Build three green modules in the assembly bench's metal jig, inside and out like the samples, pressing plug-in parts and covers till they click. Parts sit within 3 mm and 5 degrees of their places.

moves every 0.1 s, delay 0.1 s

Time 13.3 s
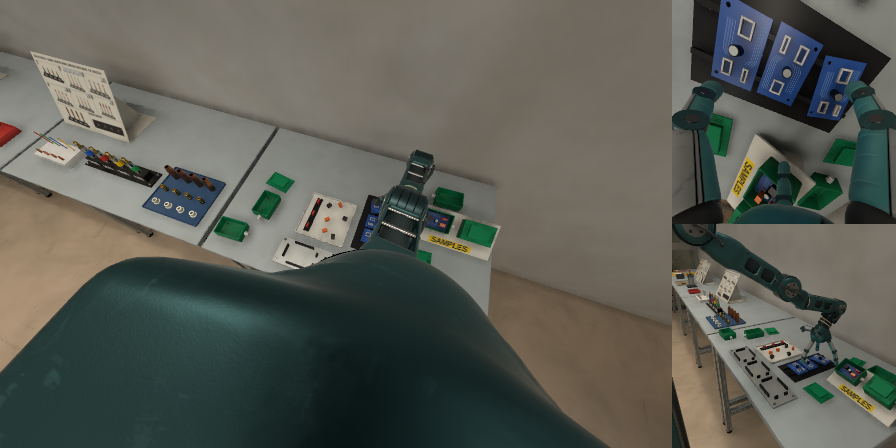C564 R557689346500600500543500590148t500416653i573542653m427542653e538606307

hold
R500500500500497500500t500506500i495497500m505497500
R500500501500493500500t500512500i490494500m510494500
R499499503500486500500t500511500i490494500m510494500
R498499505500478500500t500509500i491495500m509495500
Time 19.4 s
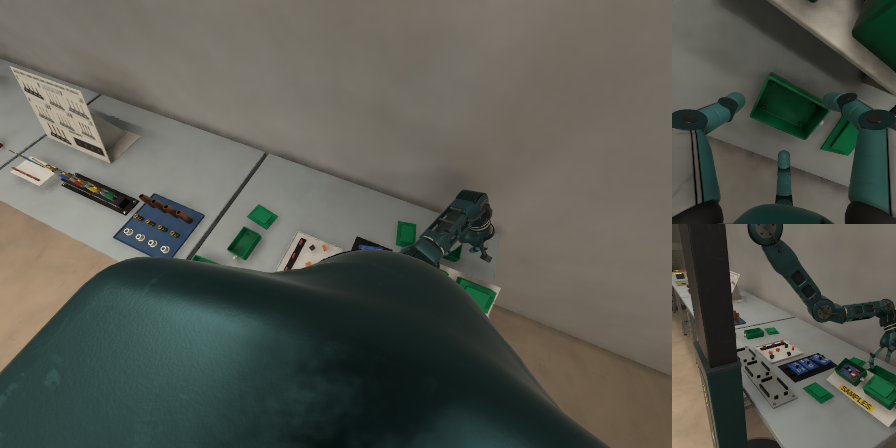C564 R608687318500600500409500541101t500441653i551529653m449529653e545626280

R500507501
R500502500
hold
hold
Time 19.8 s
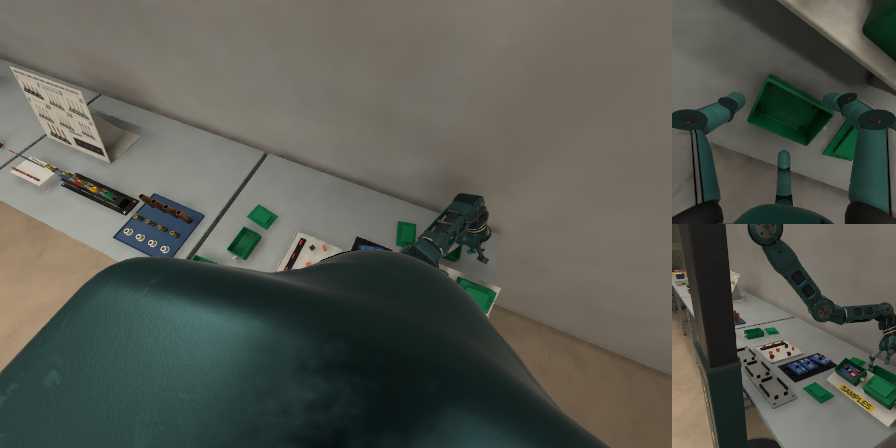C564 R608690318500600500409500541101t500441653i551529653m449529653e545626280

hold
hold
hold
R500505502500498500500
R500511503500497500500
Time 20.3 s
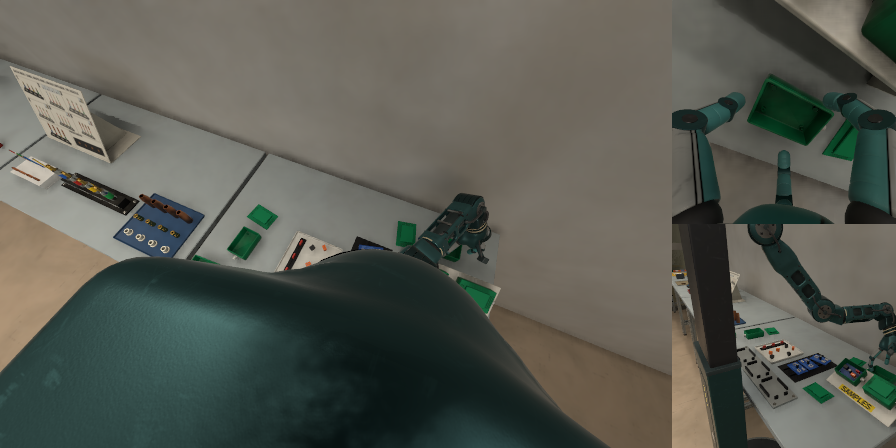C564 R608690318500600500409500540101t500441653i551529653m449529653e545626280

R499517503
R500520502500499500500
R500517501
R500510500
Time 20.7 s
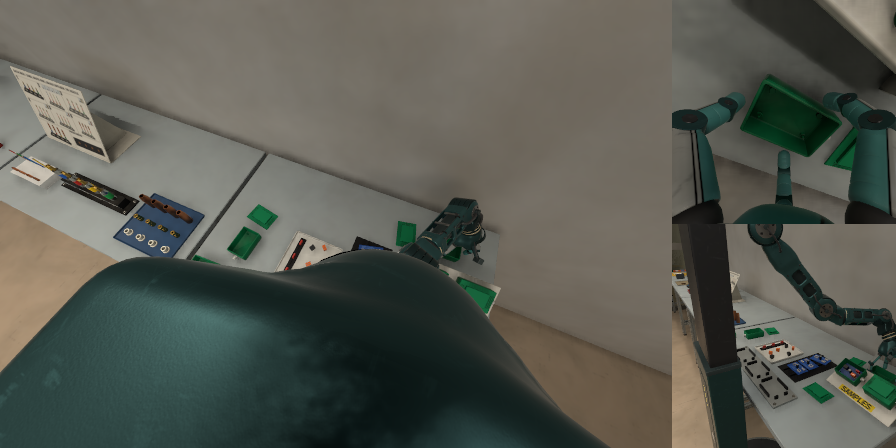C564 R608697319500600500407500538101t500441653i551529653m449529653e546625281

hold
hold
hold
R500500500
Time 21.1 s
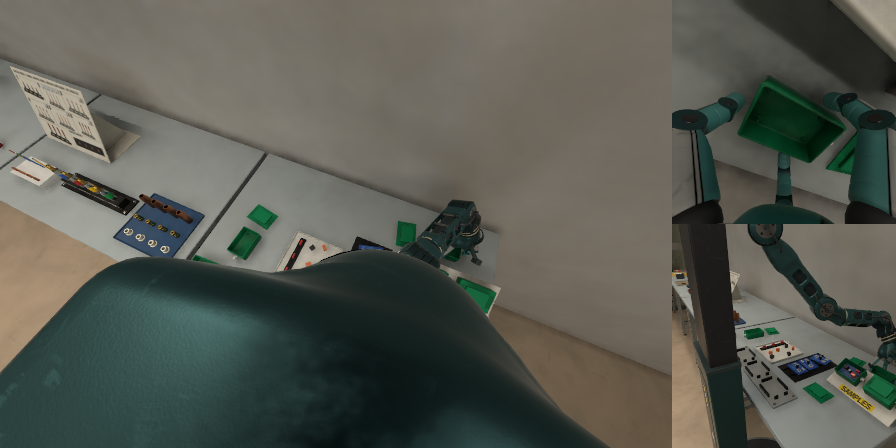C564 R608699319500600500407500538101t500441653i551529653m449529653e546624281

hold
Rt500503500i498499500m502499500
Rt500505500i496498500m504498500
hold
Ri496498500m504498500
Ri496498500m504498500
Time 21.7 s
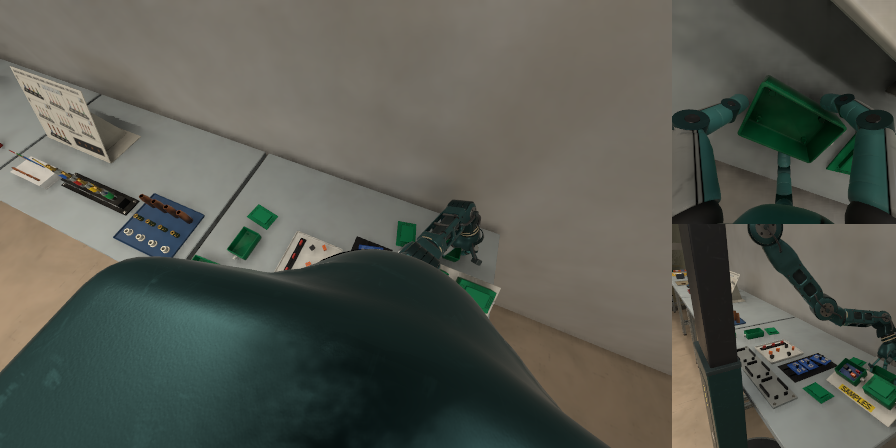C564 R608699319500600500407500538093t500446653i547527653m453527653e546624281

Rt500502500i496498500m504498500
Rt500504500i496498500m504498500
Ri496498500m504498500
Rt500504500i500500499m499500500
Rt500503499i495497499m505497499
Rt500508498i489493498m512493498
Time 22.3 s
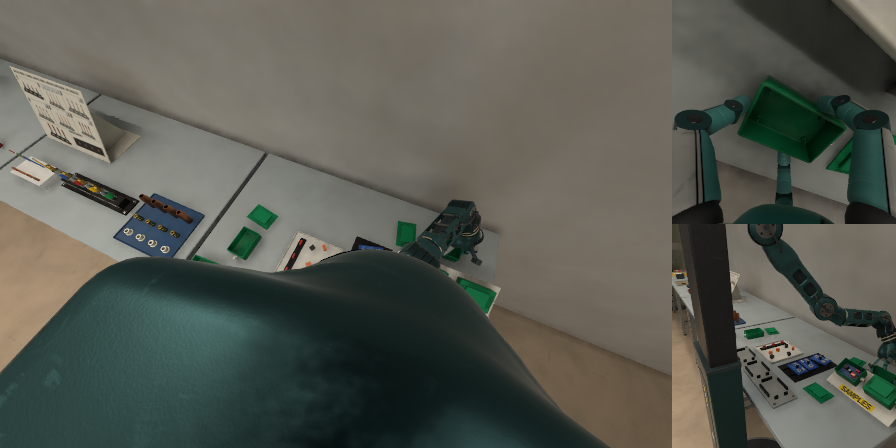C564 R608699319500600500407500538087t500448653i545526653m455526653e546624281

Rt500512498i482490497m519489497
Rt500512498i482490497m519489497
Ri482490497
Rm518490497
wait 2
R500495500m518490497
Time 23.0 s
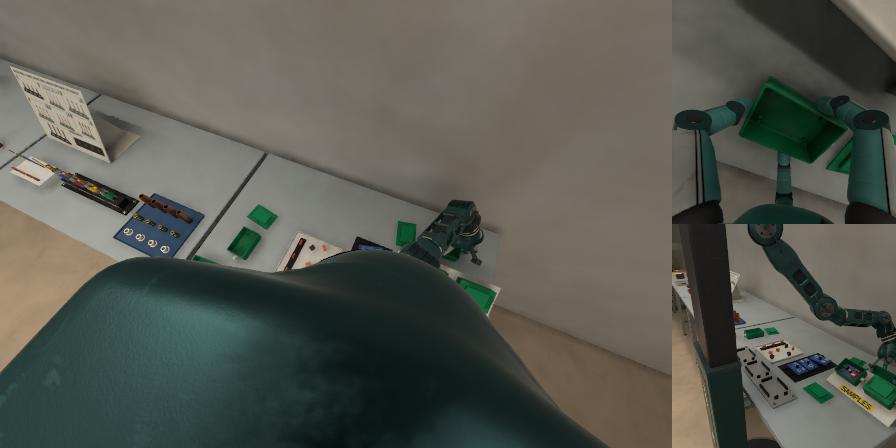C564 R608699319500600500407500538082t500451652i543525652m457525652e546624281

R500489500
R500480500
R500471500
R500463500
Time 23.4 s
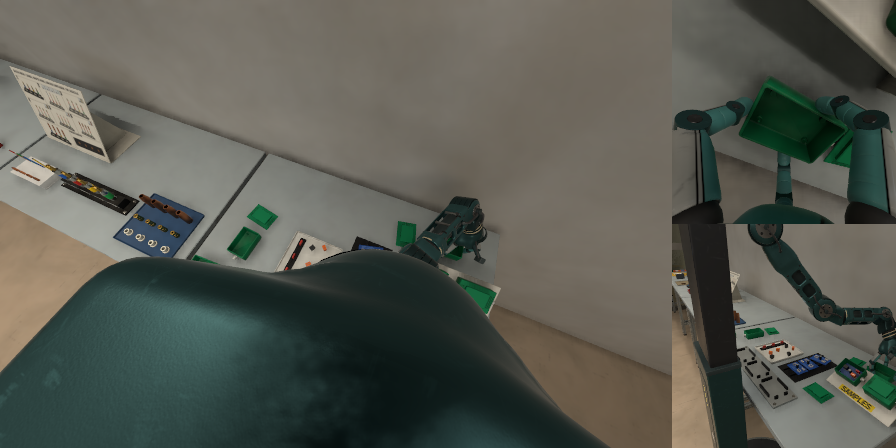C564 R608693319500600500407500538082t500451652i543525652m457525652e545625280

R499458500500500500500
R500457500i482491497m519491497
R500459500i482491497m519491497
R500468500i482491497m519491497
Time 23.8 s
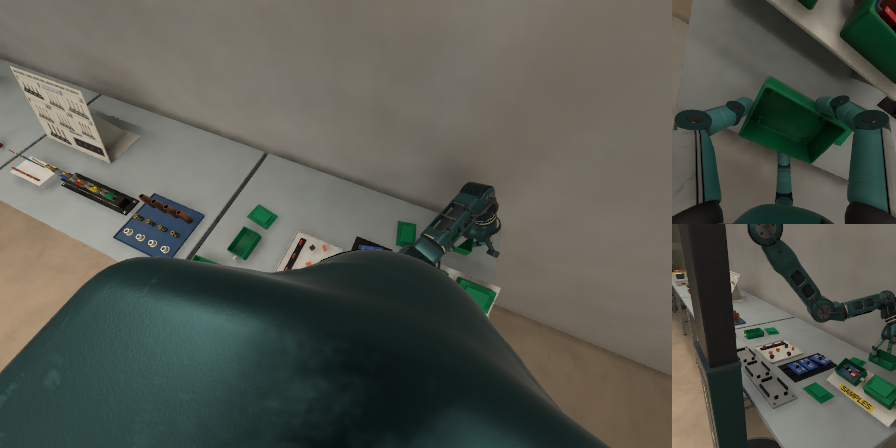C564 R608676319501600500407500538082t500451652i543525652m457525652e544626280

R500479500t500511499i482491497m519491497
R500490500i481491497m519491497
Ri481491497m519491497
Ri481492497m519491497
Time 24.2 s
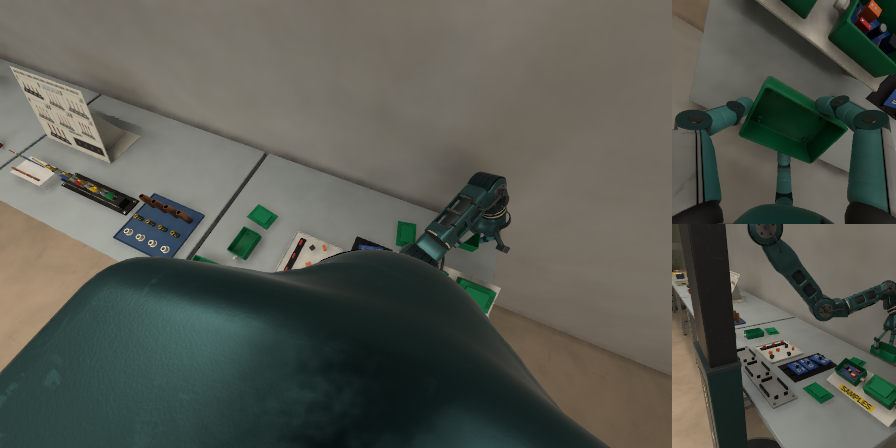C564 R608668319500600500407500538082t500451652i543525652m457525652e545625281

Ri481492497m519491497
R500499500i481492497m519491497
R500494500i481492497m519491497e500495500
R500487500i481492497m519491497e500488500
R500483500i481492497m519492497e500483500
R500485500i481492497m519492497e500485500
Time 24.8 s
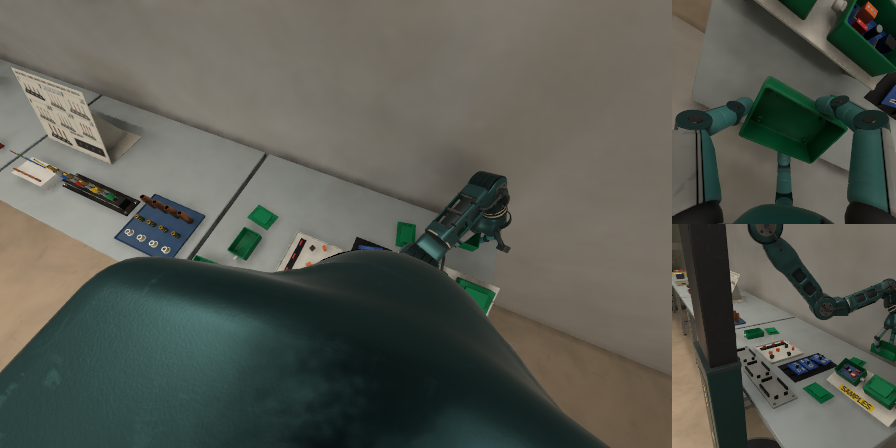C564 R608668319500600500407500538082t500451652i543525652m457525652e546625281

Ri481492497m519492497e499492499
R500498500i481492497m519492497
Ri481492497m519492497
Ri481492497m519492497
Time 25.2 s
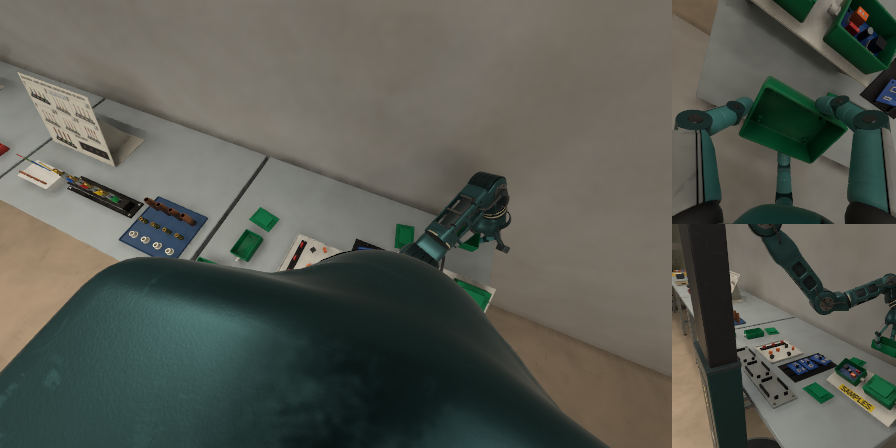C564 R608668319500600500407500538082t500451652i543525652m457525652e546625281

Ri481493497m519492497
Ri481493497m520492497
Ri481493497m520492497 B496500505
Ri481493497m520492497 B489500515
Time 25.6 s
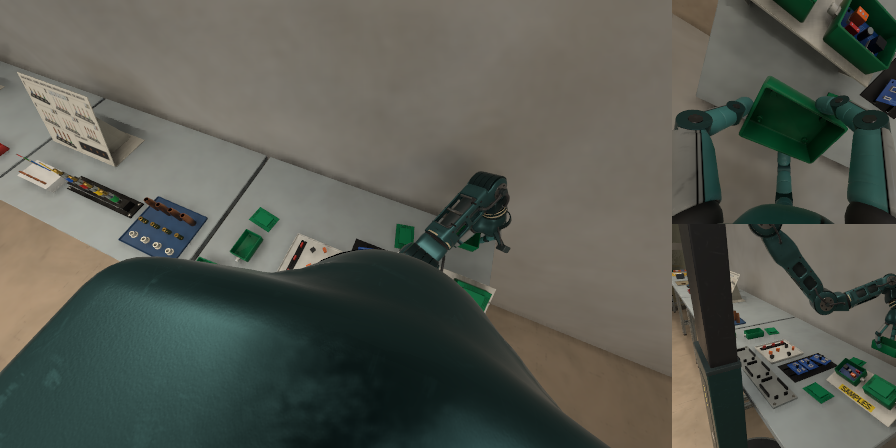C564 R608668319500600500407500538082t500451652i543525652m457525652e546625281

Ri481493497m520492497 B480500527
R497498498i481493497m520493497 B472499538
Ri480493497m520493497 B464498549
R497498498i480493497m520493496 B457498558
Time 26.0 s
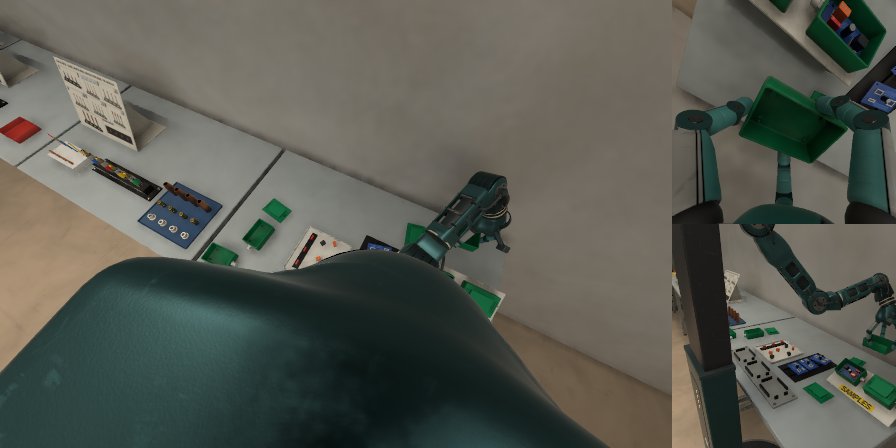C564 R608668319500600500407500538082t500451652i543525652m457525652e547625281

Ri480493497m520493496 B451497565
R499499499i480493497m520493497 B447497572
Ri480493497m520493497 B444496577
R500499500i480493497m520493497 B442496580
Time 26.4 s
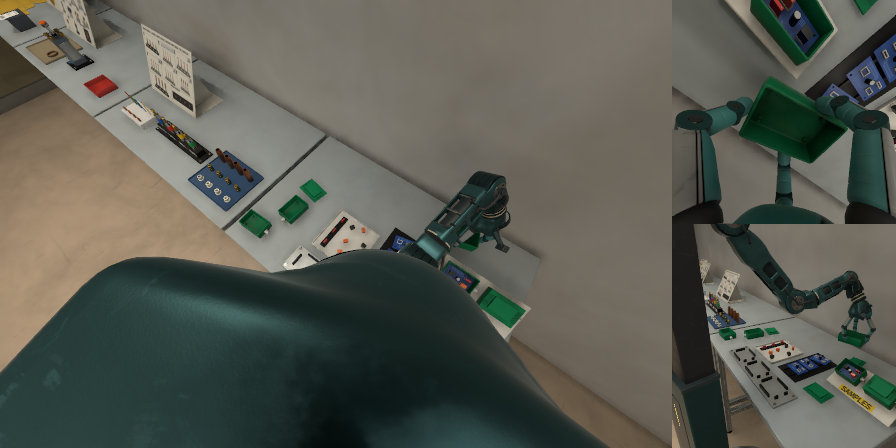C564 R608668319500600500407500538082t500451652i543525652m457525652e548625282

Ri480493497m520493497 B441496581
Ri480493497m520493497 B442496579
Ri480494496m520493496 B444496578
R501500499i480494496m520493496 B447496573
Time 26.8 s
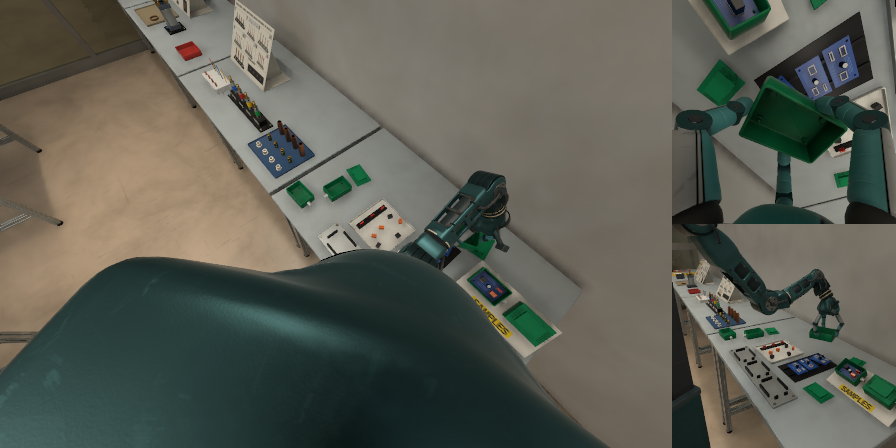C564 R608668320500600500407500538082t500451652i543525652m457525652e549625282

Ri480494496m520493496 B451497566
Rt500510499i480494497m520493497 B457497557
Ri480494497m520493497 B465498549
R502501501i480494496m521493496 B472498538
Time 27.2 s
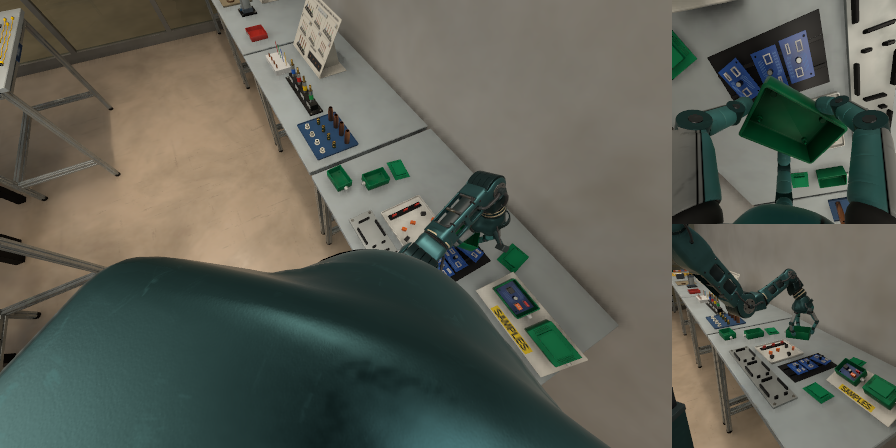C564 R608668320500600500407500538082t500451652i543525652m457525652e548625282

Ri480494496m521493496 B480499526
R502501501i480494496m521493496 B489499514
R502500500i480494496m521493496
Ri480494497m521493496
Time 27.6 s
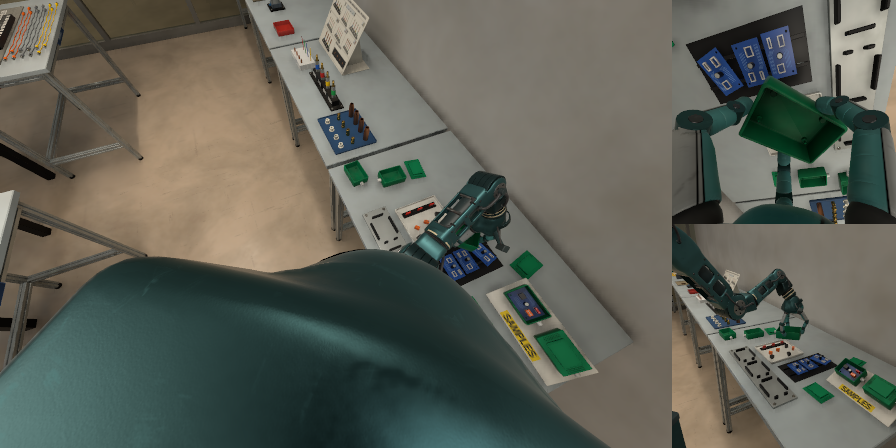C564 R608668319500600500407500538082t500451652i543525652m457525652e546625282

Ri480494497m521493496
Ri480494497m521493496
Ri479494497m521493496
Ri479494497m521493496
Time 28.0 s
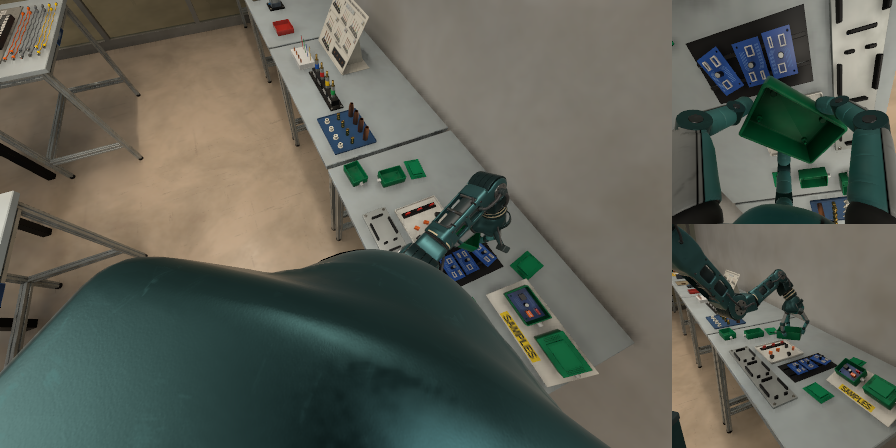C564 R608668319500600500407500538082t500451652i543525652m457525652e545625280

Ri479494497m521493496
Ri479494496m521493496
Ri479494496m521493496
Ri479494496m521493496
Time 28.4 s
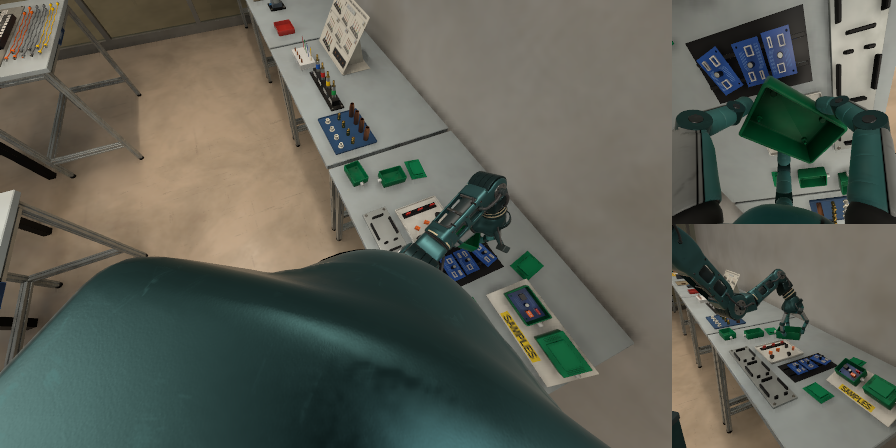C564 R608668319500600500407500538082t500451652i543525652m457525652e545625281

Ri479494497m521493496
R499500500500503500500i479494497m521493496
R499501501500507500500i479494497m521493496
R500502503500515500500i479494496m521493496
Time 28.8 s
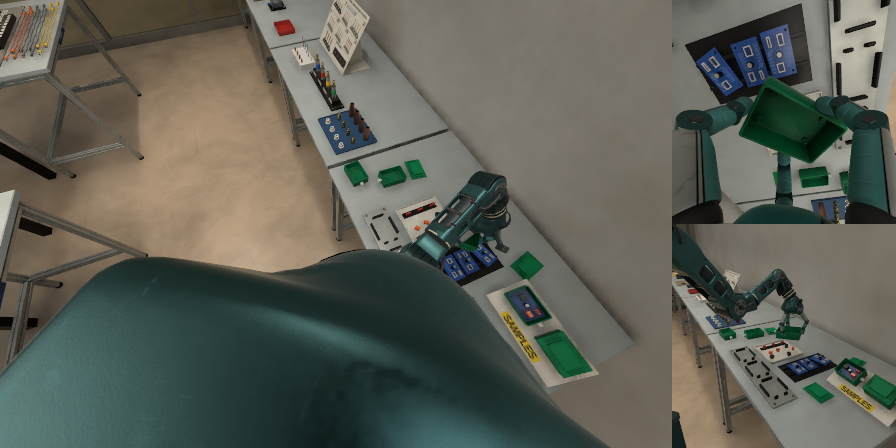C564 R608668319500600500409500540082t500451652i543525652m457525652e546625281

R500504505500523500500t500509499i479494496m521493496
R498504506501529499500i479494496m521493496
R498502505503531498500i479494496m522493496
R497499504507530496500i479494496m521493496
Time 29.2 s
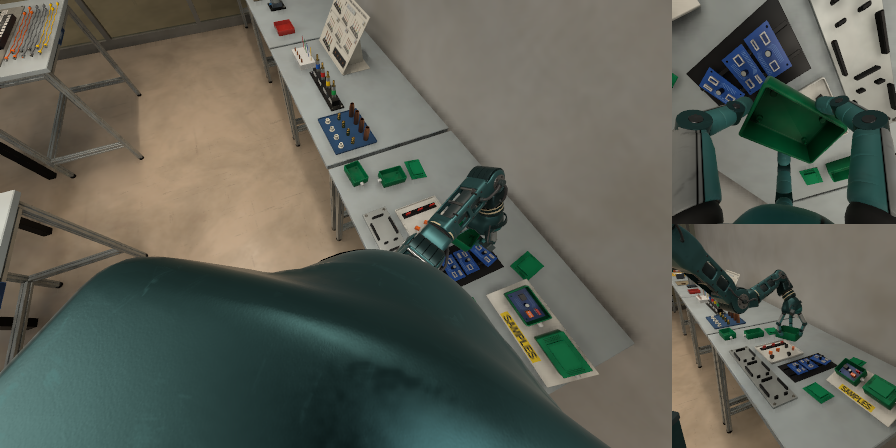C564 R607670321501600501428500569082t500451652i543525652m457525652e548621285

R497496503511528494500i479494496m521494496
R496492502515525491500i479494496m521494496
R496489501518522489500i479494496m522494496
R495488501521520488500i479494496m522494496
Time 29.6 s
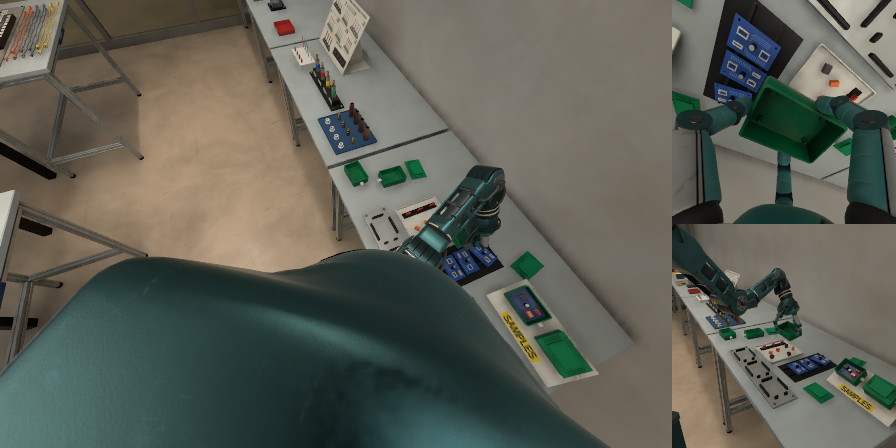C564 R607667323515598516459491591082t500451652i543525652m457525652e547622284

R495487501523519488500i479494496m521494496
R495488501525518489500i479494496m521494496
R495490501525518491500i479494496m521494496
R495493501524519495500i478494496m522494496
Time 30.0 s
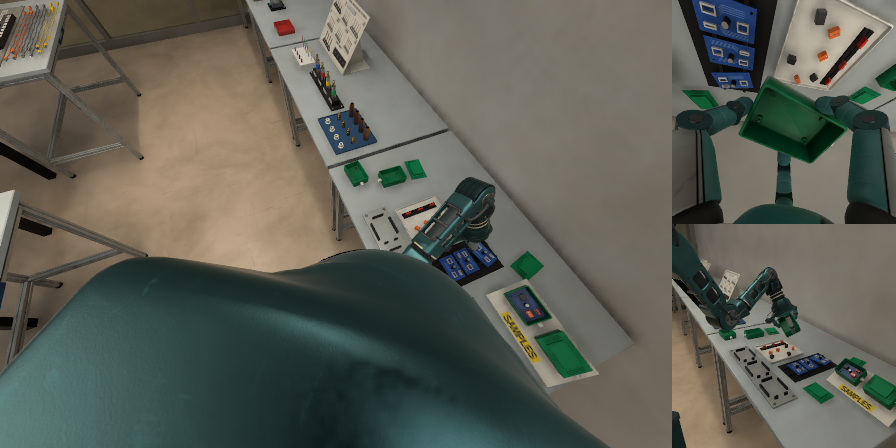C564 R605662324538583540481465592082t500451652i543525652m457525652e538631275

R494496502523521499500i478494496m522494496
R493500502522522504500i479495496m521494496
R492503502520522509500i479495496m521494496
R492504501518522513500i479495496m521494496
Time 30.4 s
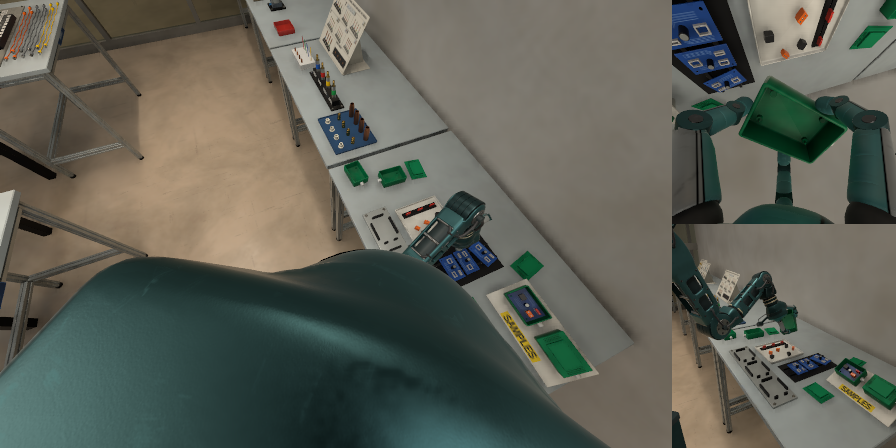C564 R603660325552568551508437577082t500451652i543525652m457525652e532636268

R491505501517522514500i479495496m522494496
R489505500517522515500i479495496m521494496
R488506499516522515500i479495496m521494496
R487506498516522515500i479495496m521494496
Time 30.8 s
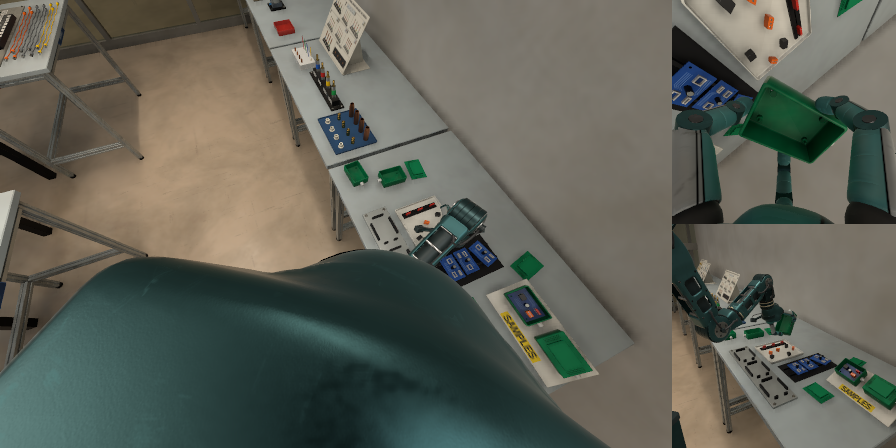C564 R599662325555567550544426551082t500451652i543525652m457525652e530638265

R486506497517522515500i479495496m521494496
R486506496517523515500i479495496m521494496
R485507496516523515500i479495496m521494496
R484507495514522516500i479495496m521494496
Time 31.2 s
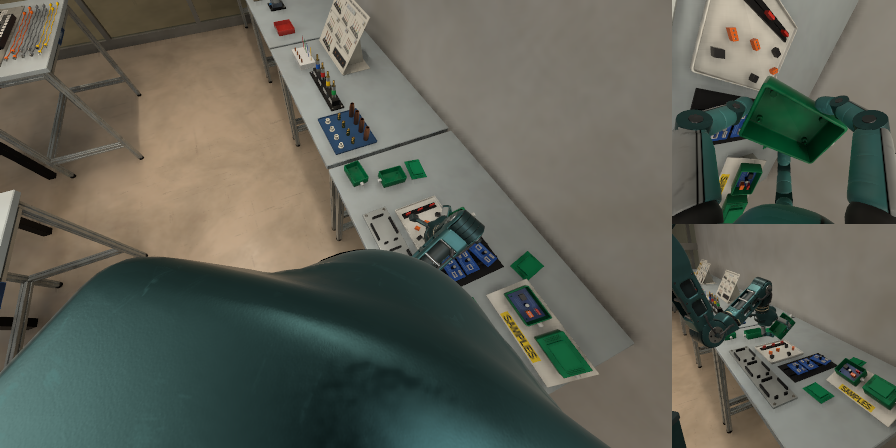C564 R593665324557567547571431514082t500451652i543525652m457525652e527640261

R484508494513522517500t500508499i478495496m521494496
R484509494511523519500i478495496m521495496
R483511494509523520500i479495496m521495496
R484512494506523521500i479495496m521495496
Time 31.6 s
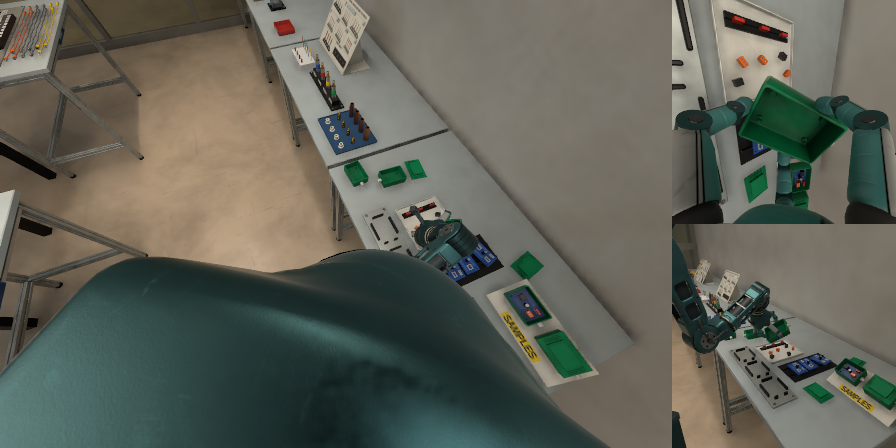C564 R586669322553574541585452478082t500451652i543525652m457525652e523641256

R484514493503523522500i479495496m521495496
R485515493500522523500i478495496m521495496
R486517493497521523500i478495496m521495496
R488518494495521523500i478495496m521495496
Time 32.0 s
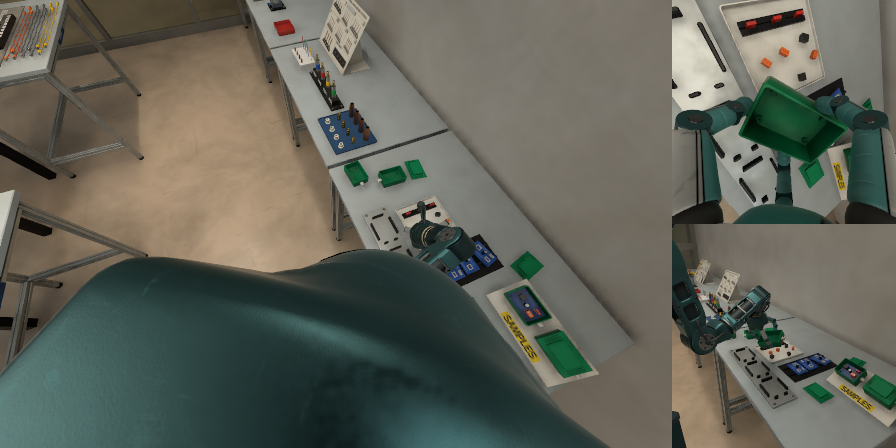C564 R579675319539588528583480448082t500451652i543525652m457525652e522642255

R487519494493522523500i479495496m521495496
R487519493492523521500i478495496m521495496
R485518492492524519500i478495496m521495496
R484516492494525515500i478496496m521495496
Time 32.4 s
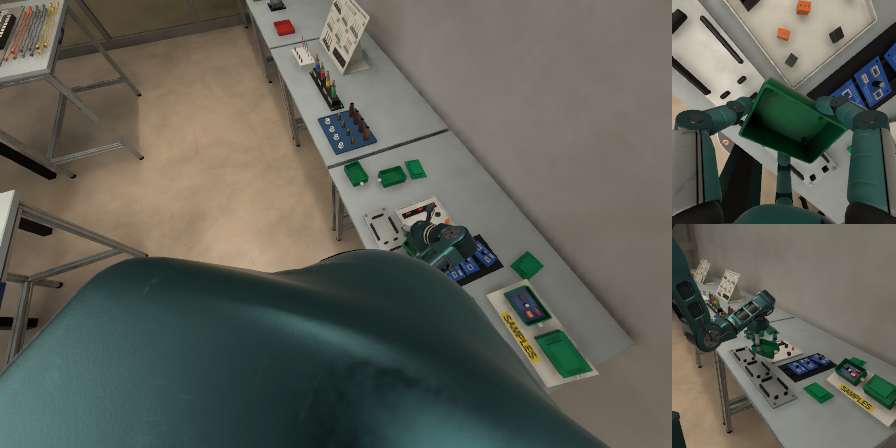C564 R573684315515598510565498424082t500451652i543525652m457525652e525641257

R485513492495525511500i479496496m521495496
R488509493496519507500i479496496m521495496
R492505495498513504500i478496496m521495496
Ri478496496m522495496
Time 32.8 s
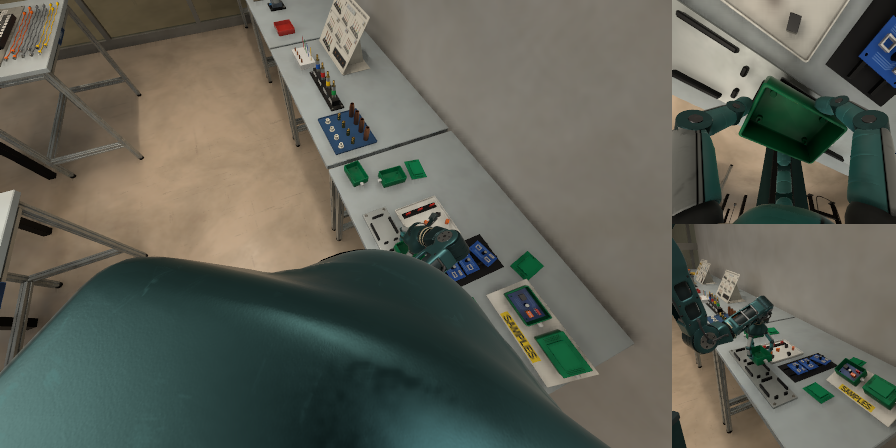C564 R567689312501600501539500408082t500451652i543525652m457525652e523642256

R499501499i478496496m522495496
R500500500500500500500i479496496m521495496
Ri479496496m521495496
Ri478496496m521495496
Ri478496496m522495496
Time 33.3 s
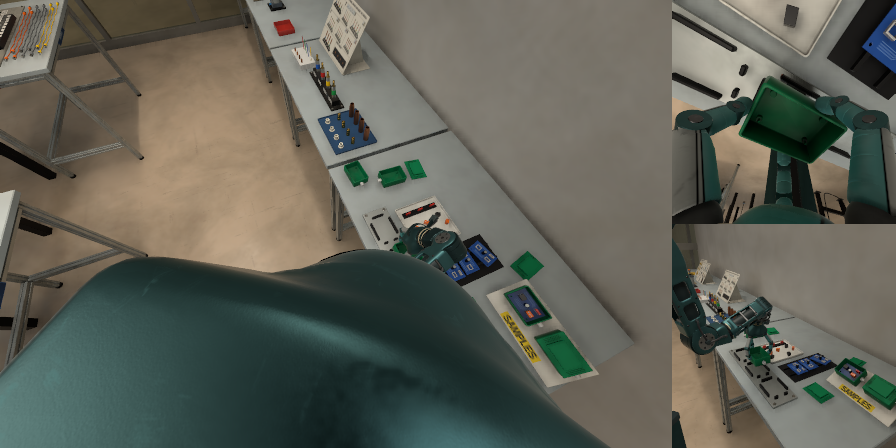C564 R566689312500600500536500407082t500451652i543525652m457525652e521642255

Ri478496496m522495496
Ri479496496m521495496
Ri479496496m521495496
Ri478496496m522495496
Ri478496496m522495496
R500500500i478496496m522495496
R499505499i479496496m521495496
R498511498i479496496m521495496
R497518496499499500500i478496496m522495496
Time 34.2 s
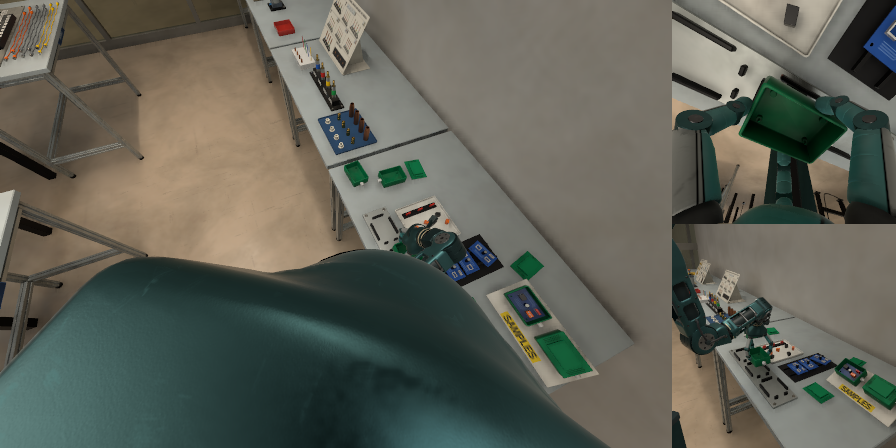C564 R566691311500600500536500407082t500451652i543525652m457525652e521642255

R496523496i478496496m522495496
R497522497500499500500i479496496m522495496
R498517499t500507499i479496496m522496496
R500511500i479496496m522496496
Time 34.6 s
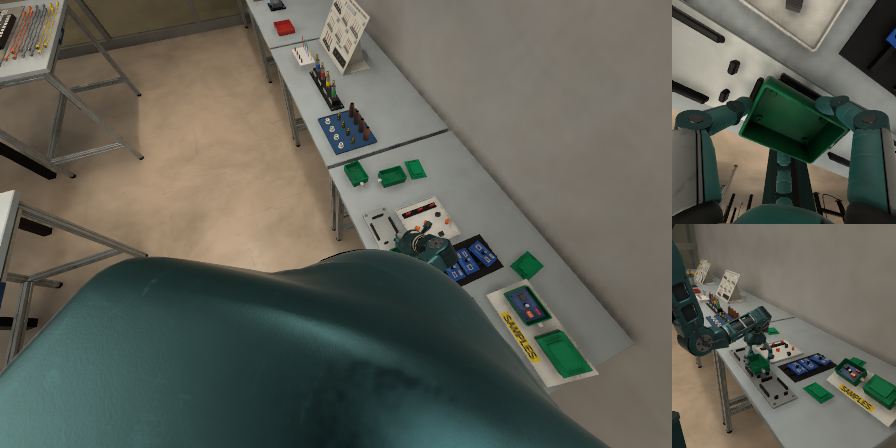C564 R565700310500600500537500407082t500451652i543525652m457525652e520642253

R500508500i479496496m522496496
R500504500i479496496m522496496
Ri479496497m522496496
Ri479496497m521496496
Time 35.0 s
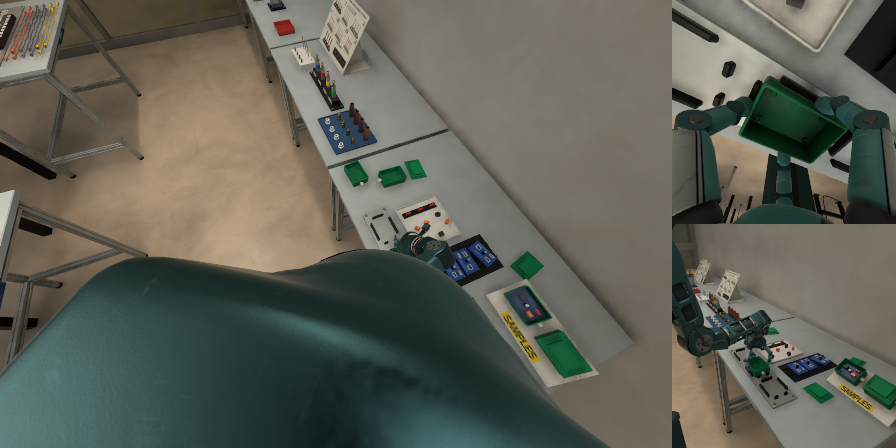C564 R565702310500600500537500407083t500451652i543525652m457525652e519642253

Ri479496497m522496496
R500500500t500506500i484495498m516494498
Rt500502500i493499500m507499500
Rt500499500i501500500m499500500
Rt500499500
Rt500498500i501501500m499501500
Rt500497500i502501500m499501500
Rt500495500i504502500m496502500
Rt500495500i504503500m495503500
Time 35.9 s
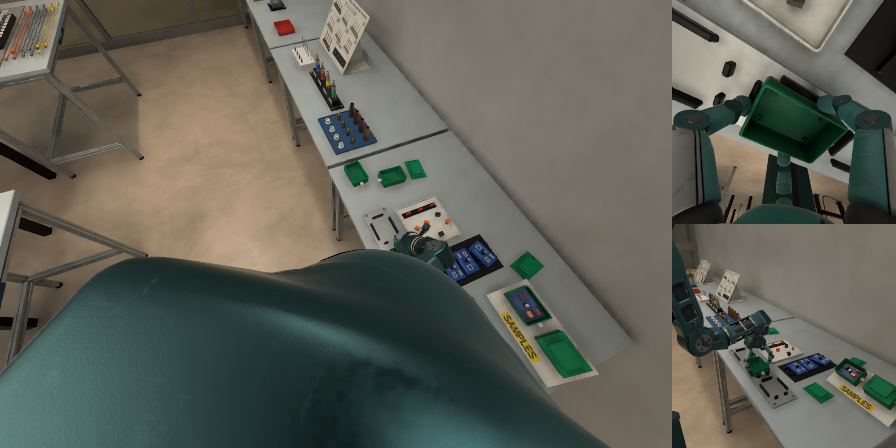C564 R565702310500600500537500407089t500448653i545526652m454526652e519642253

Rt500497500m497502500
Ri501501500
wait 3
R500495500
R500489500
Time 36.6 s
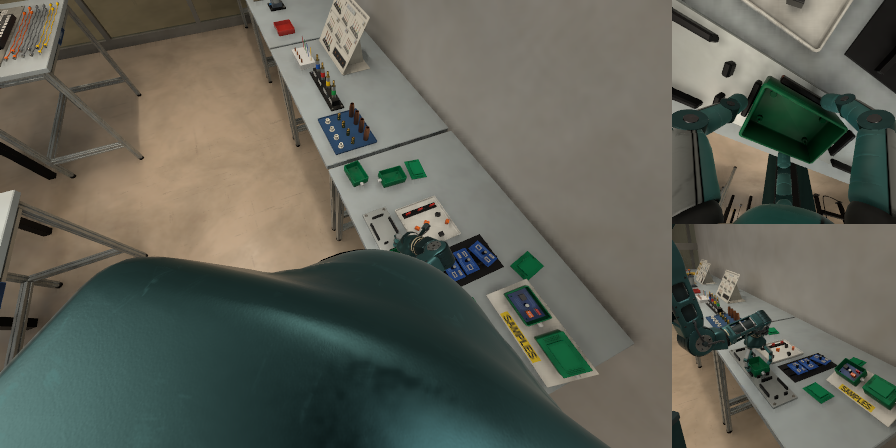C564 R565702310500600500537500407096t500444653i549528652m451528652e519642253

R500486500
R500486500
R500491500
hold
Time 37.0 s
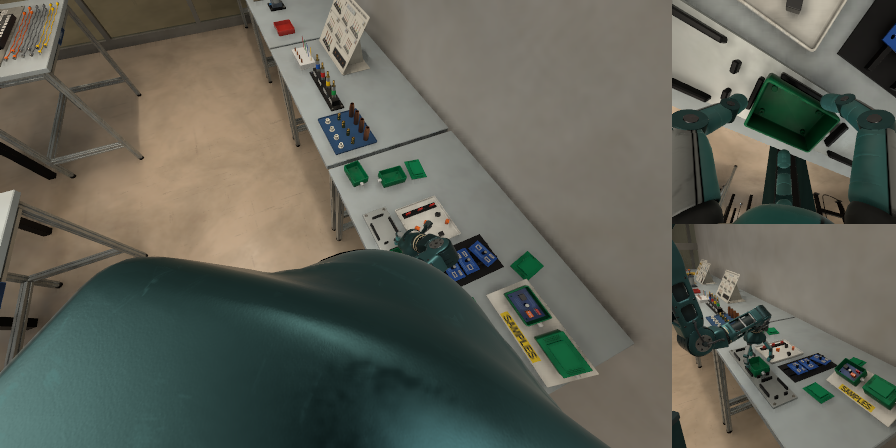C564 R565697310500600500537500407096t500444653i549528652m451528652e519642253

hold
R500496500t500497500i502501500m499501500
R500493500i503501500m498501500
R500492500
R500492500
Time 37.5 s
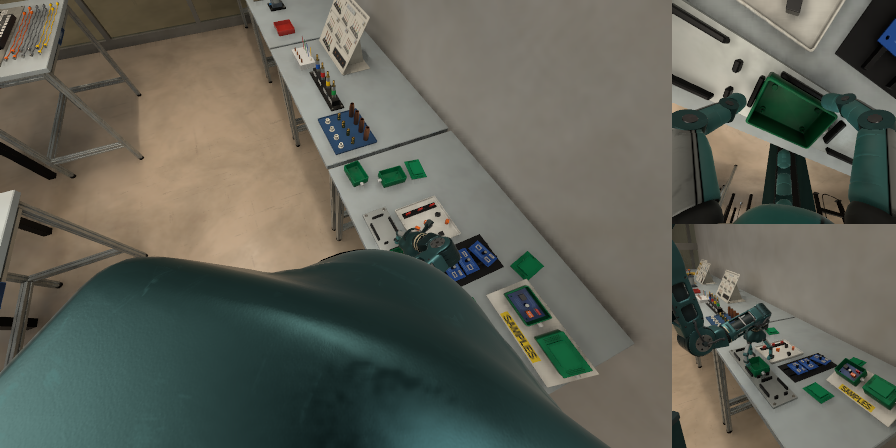C564 R565695310500600500537500407099t500442653i550529652m450529652e519642253

hold
hold
hold
B503500504
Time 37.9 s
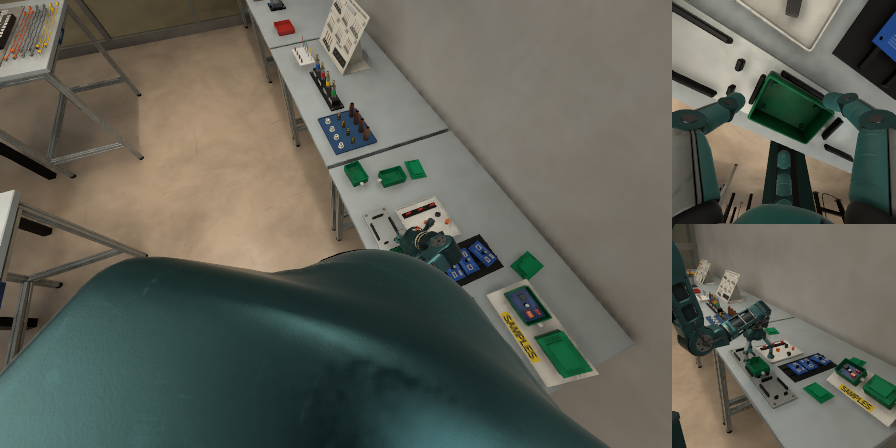C564 R565693310500600500537500407101t500441653i551530652m449529652e520642253

B511500515
B523501533
R500501503499499500500 B535502555
B544504572
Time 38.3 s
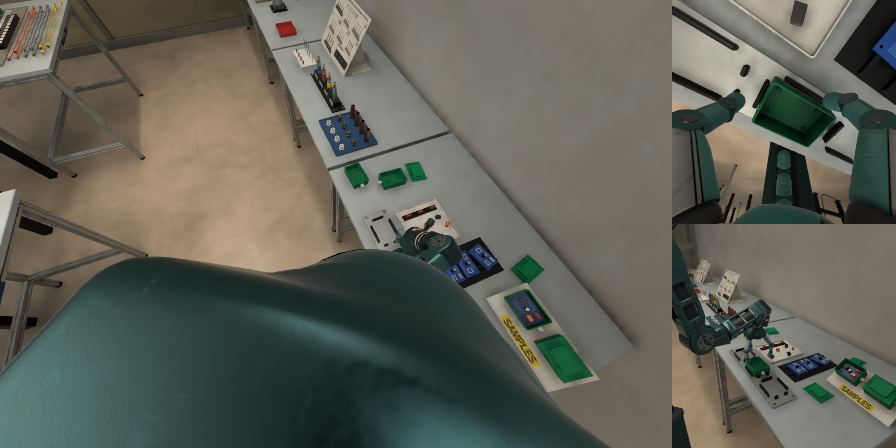C564 R565693311500600500537500407101t500441653i551530652m449529652e520642255

B551505581
R499501503 B555506584
B555506582
B552506576
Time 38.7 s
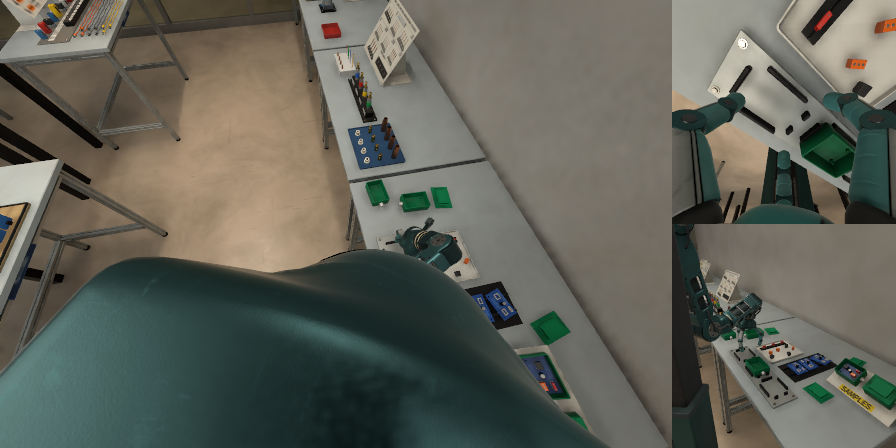C564 R564693310500600499538499408101t500441653i551530652m449529652e519642253

B545505565
B536504551
R500499498 B525504534
B513503516
